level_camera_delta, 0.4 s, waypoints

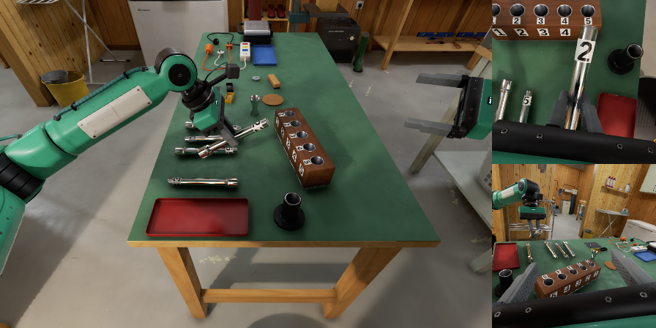R 355 273 461, -87 10 49, 42 -37 83, 110. L -33 394 487, 50 86 7, 3 6 -100, 19. Camera 557, 0 71 71, 100 0 0

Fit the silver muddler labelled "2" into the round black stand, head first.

R500500500500500500500 L565458446502498444481
